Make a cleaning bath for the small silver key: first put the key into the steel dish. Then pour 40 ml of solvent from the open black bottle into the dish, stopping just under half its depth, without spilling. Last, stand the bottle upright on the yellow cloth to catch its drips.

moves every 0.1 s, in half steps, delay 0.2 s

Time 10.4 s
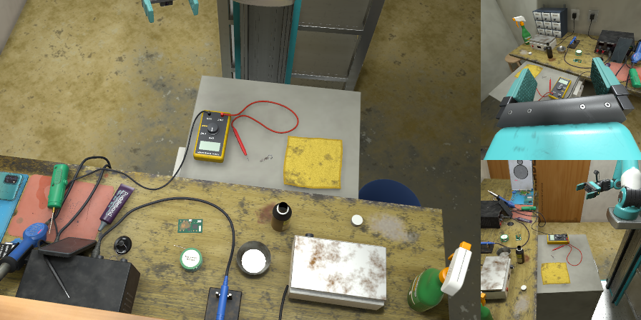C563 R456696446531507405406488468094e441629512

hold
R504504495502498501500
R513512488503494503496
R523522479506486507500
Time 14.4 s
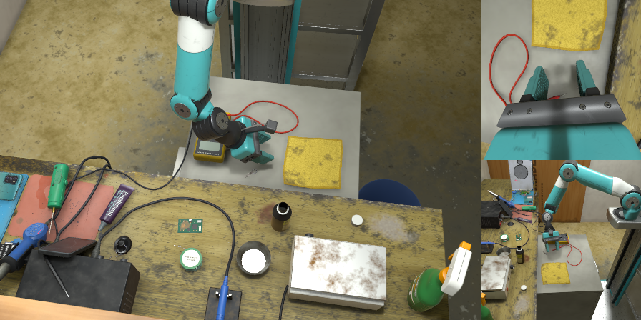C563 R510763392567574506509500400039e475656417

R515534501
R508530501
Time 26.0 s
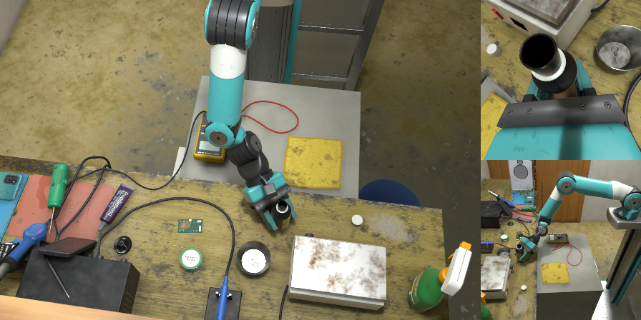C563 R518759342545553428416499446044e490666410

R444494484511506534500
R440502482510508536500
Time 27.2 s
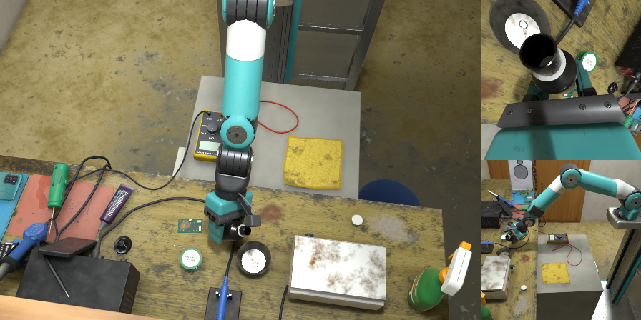C563 R482755332483580442427450453044e499656410

R488518493508506531500
R495516496506504524500
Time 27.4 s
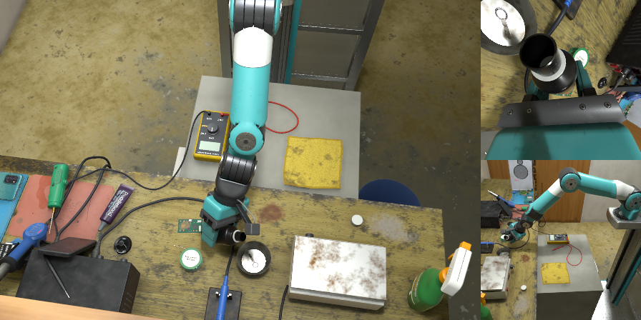C563 R478756331470579446433443453044e502659409

R501514498506502517500
R503508499502502511500
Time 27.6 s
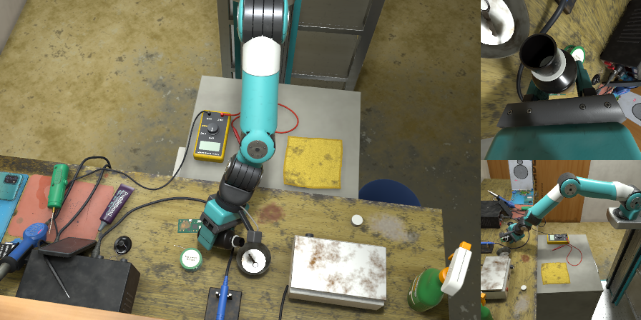C563 R476758330460576449439437452044e506664408

R502504501500502506500
hold
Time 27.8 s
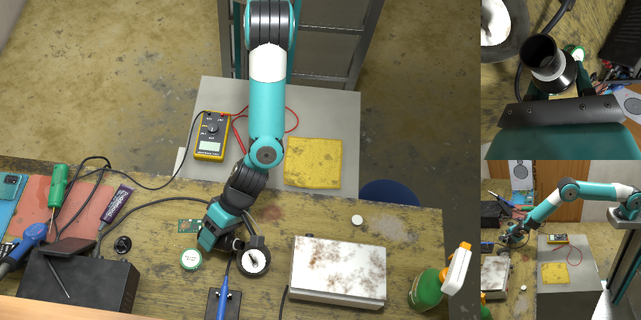C563 R476760330455575452443434451044e508668407

hold
hold
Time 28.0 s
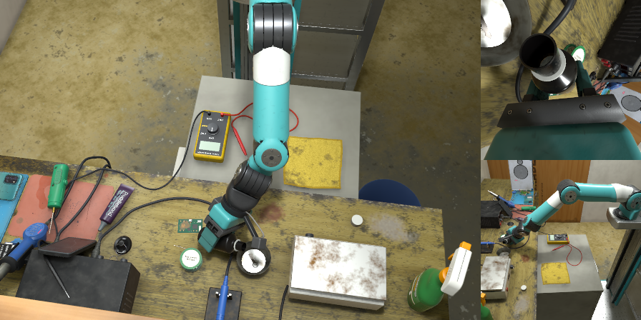C563 R476760330452573452444432452044e510669407

R497500501505500510500
R495500502509500521500
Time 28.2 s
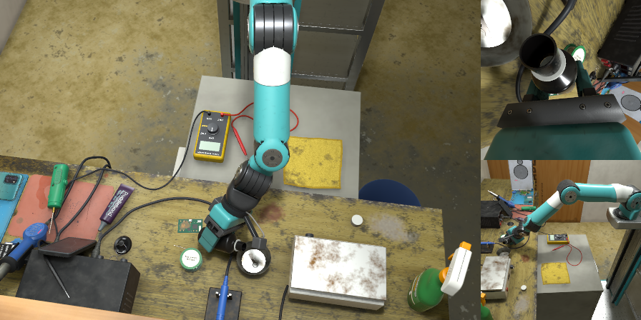C563 R476760330452573452444432452044e510669407

R497500503512500526500
R494496504512500526500
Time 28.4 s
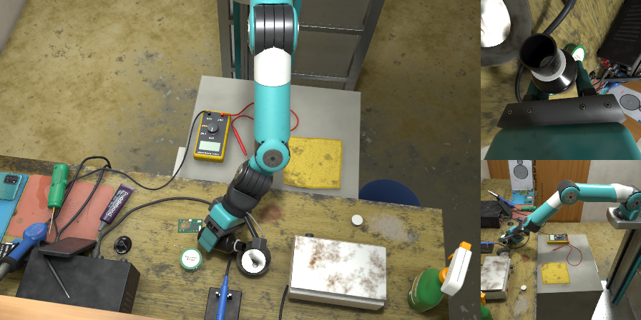C563 R476760330450573453446431451044e511670407

R497494503512500526500
R496494500511500523500
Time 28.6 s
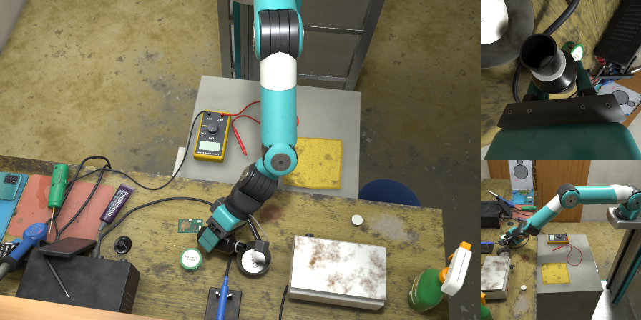C563 R475760330443570456453429448044e513674406

R498498499506500517500
R497498501503500510500
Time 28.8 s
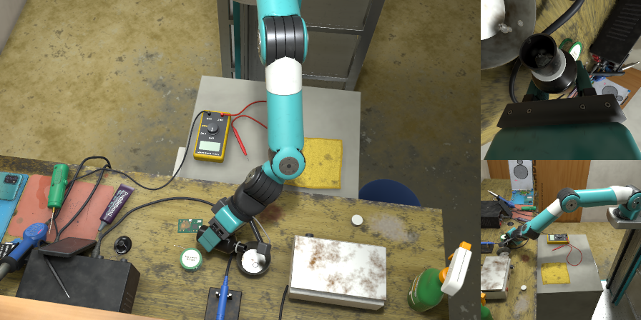C563 R475760330437566459460427444044e516678406

R499498502502500505500
R500498500500500504500
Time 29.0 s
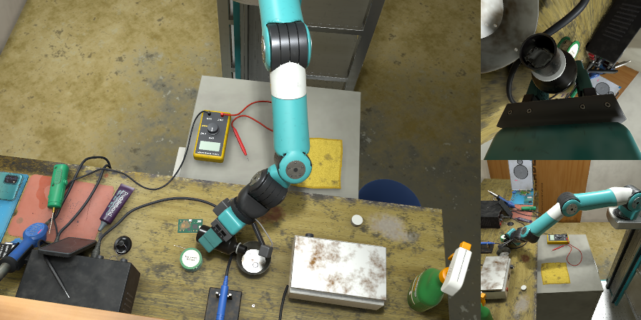C563 R475759330432563461465426442044e517682406

R501500498502500505500
R502500501502500505500
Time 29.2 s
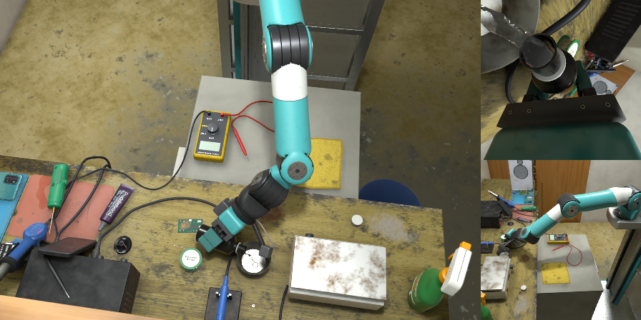C563 R474759330431561462467426442044e518683406

R502498501502500507500
R500496500504500508500
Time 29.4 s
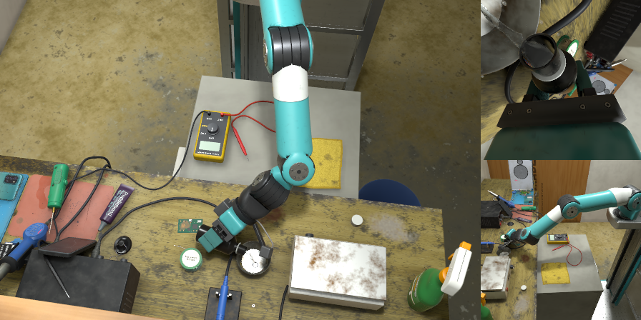C563 R474759330430560462468426441044e518684406

hold
R499496502502500505500
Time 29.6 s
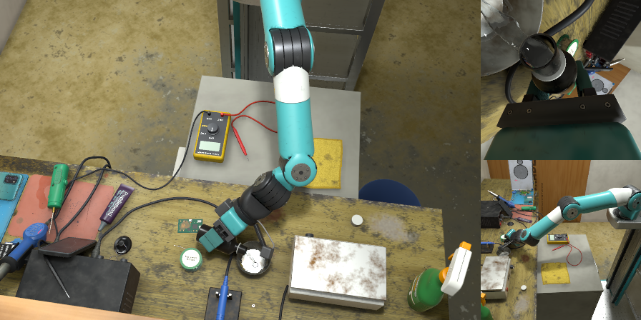C563 R475759330428559463470426440044e519686407

R500496500
R500498500500500504500
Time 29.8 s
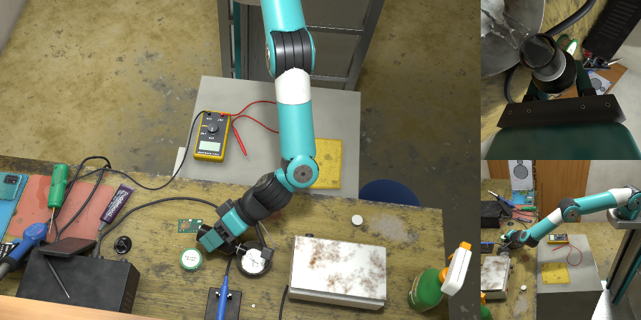C563 R475759330427558463471426439044e520687407

R500498500502500505500
hold
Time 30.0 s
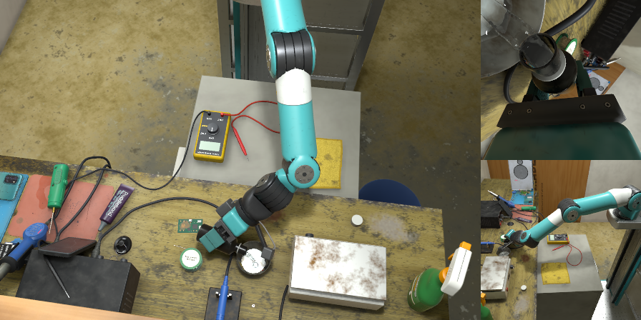C563 R475758330426557464473426439044e520688407

R500498500501500503500
R500496500500500504500
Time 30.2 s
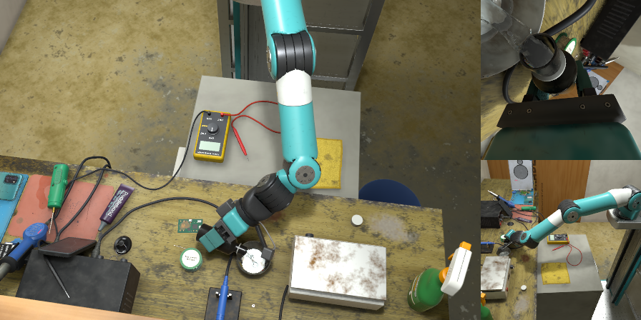C563 R475758330425556464474426438044e520689407

R500496500502500505500
hold
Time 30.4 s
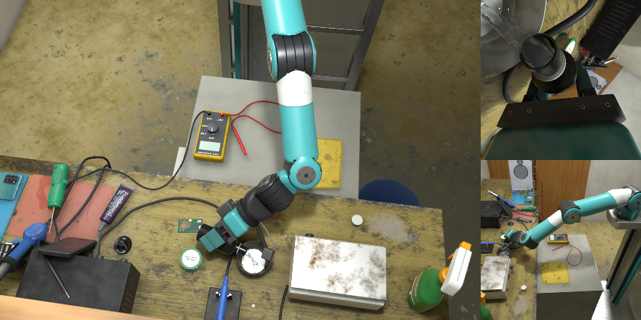C563 R474758330425555464475426438044e521690407

R500500500501500503500
R500500500500500500500
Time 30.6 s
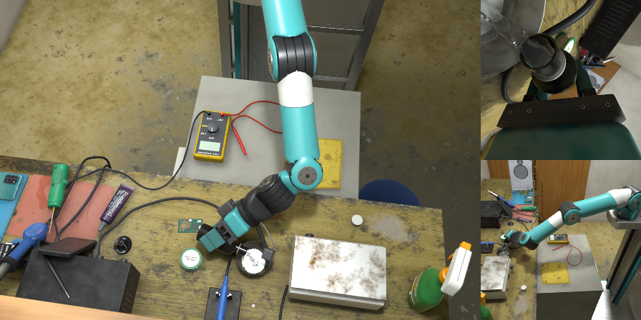C563 R475758330424554465476426437044e521691407

R500504500496500492500
R500506500493500485500
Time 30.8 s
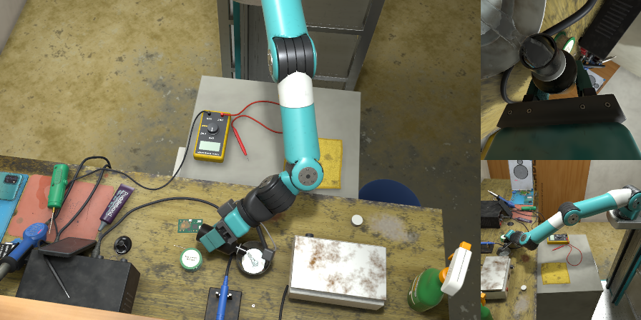C563 R474758330423554465477426437044e521692407

R501508498489500477500
R503506499489500472500
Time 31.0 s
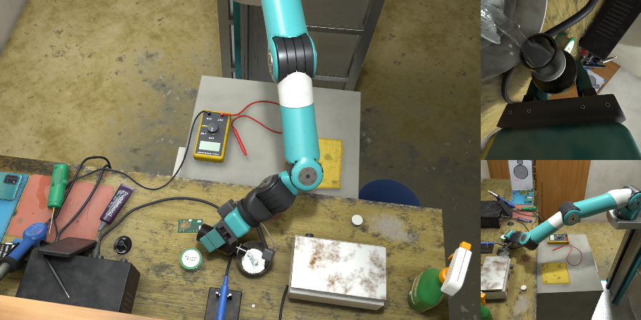C563 R474758330424555464475426438044e521690407

R502504501489500472500
R504504500489500472500
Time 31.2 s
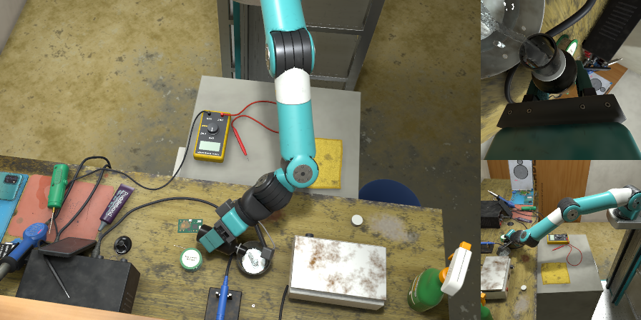C563 R475759330429560462469426441044e519685407

R504504500489500472500
R505504498489500472500
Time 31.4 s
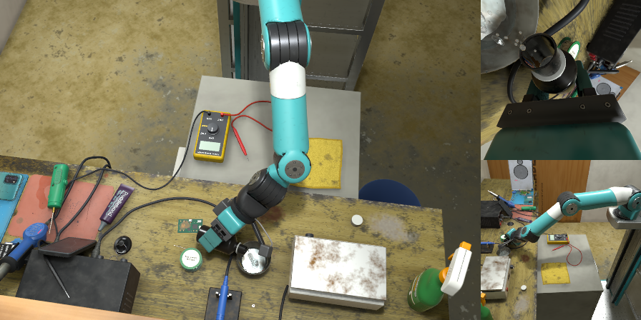C563 R475760330436565460461427444044e516679406

R505500498489500477500
R505500498492500482500
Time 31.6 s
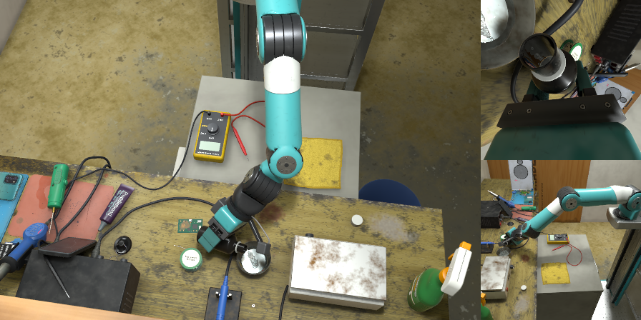C563 R476760330442569457454429447044e514674406

R503500499
hold
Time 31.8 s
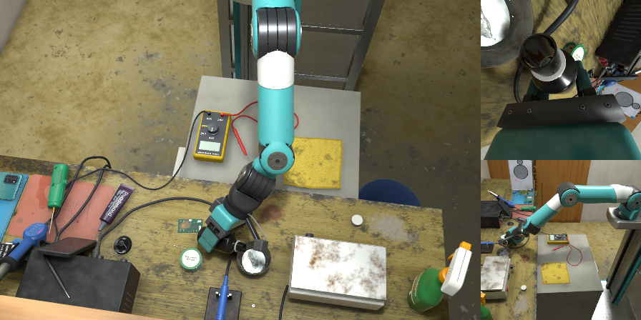C563 R476760330449572454447431450044e511671407

R502498501500500500500
R500498500
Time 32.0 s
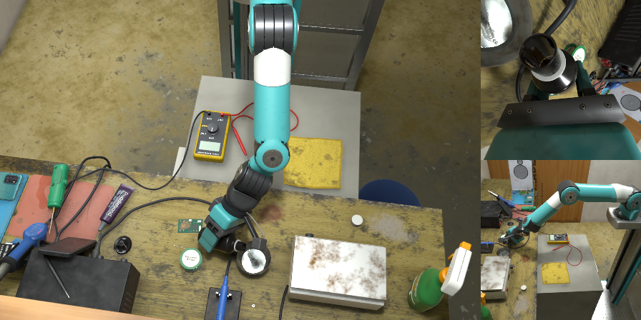C563 R476760330452574453444432452044e510670407

hold
R500496500499498497500
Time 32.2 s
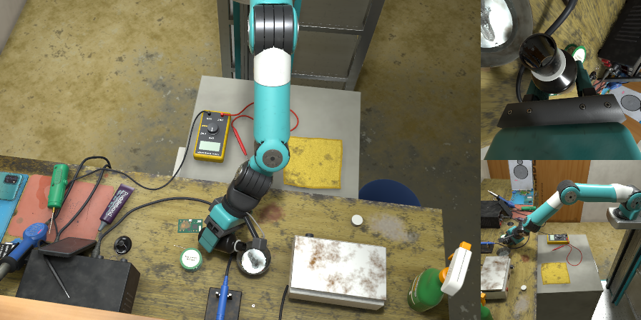C563 R476760330452574453444433452044e510670407

R500488500498498493500
R499476502497496484500
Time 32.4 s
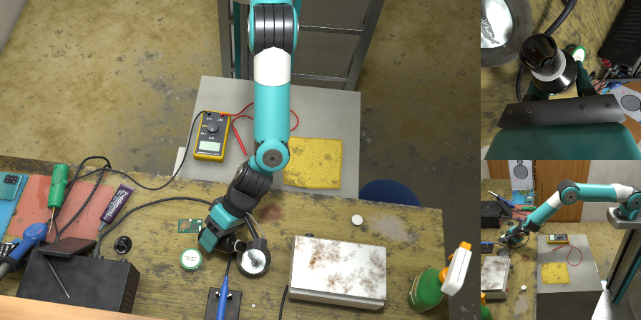C563 R476760329452574452444433452044e510670407

R502468505496492477500
R510466512493492472500
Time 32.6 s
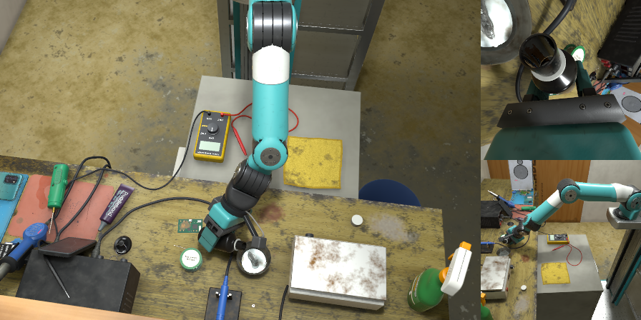C563 R476759330454574451443433452044e509668407

R520466520493490468500
R538476535493490468500
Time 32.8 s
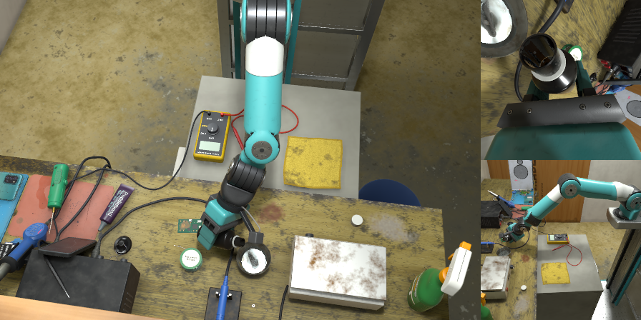C563 R477756330462577449439438451044e505662408

R558488551493490468500
R572498560493490468500
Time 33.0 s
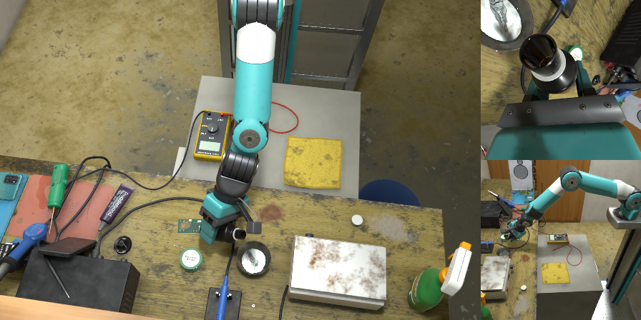C563 R479752332473579446434444451044e502654410

R578504565493490468500
R584508567493490468500
